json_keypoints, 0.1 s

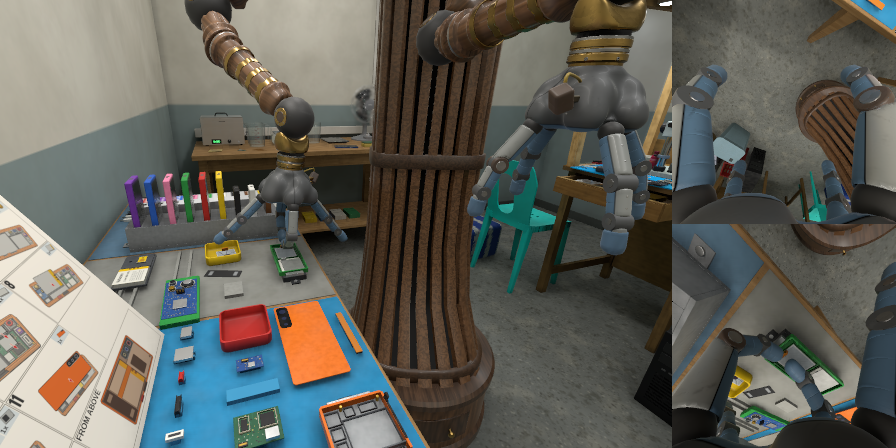R 338 -417 27, 4 -11 -99, 94 34 0, 11, tips 0 -15 163, 145 0 158, 0 15 162, -143 0 161. L 587 16 214, 0 0 -100, 0 -100 0, 195, tips 0 110 179, 110 0 179, 0 -110 179, -110 0 179. Base. Camera 1037 -287 362, -93 -1 -37, -2 100 2
{"right": {"points": [333.1, -403.9, 145.8, 323.7, -422.5, 26.6, 352.8, -411.9, 26.6], "thumb": [0.0, -15.4, 162.5], "index": [145.3, 0.1, 158.3], "middle": [0.1, 15.2, 162.4], "ring": [-142.6, -0.1, 160.7]}, "left": {"points": [587.2, 15.4, 333.9, 586.9, -92.1, 213.7, 586.9, 123.3, 214.1], "thumb": [0.0, 109.7, 178.8], "index": [109.8, 0.0, 178.8], "middle": [0.0, -109.8, 178.8], "ring": [-109.8, 0.0, 178.8]}, "base": [0.0, 0.0, 0.000]}

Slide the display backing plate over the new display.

{"right": {"points": [345.6, -401.3, 159.7, 336.9, -420.9, 40.6, 366.1, -410.3, 40.8], "thumb": [0.0, -15.5, 162.6], "index": [145.7, 0.1, 157.9], "middle": [0.1, 15.4, 162.3], "ring": [-145.8, -0.1, 157.3]}, "base": [0.1, 0.0, 0.000]}
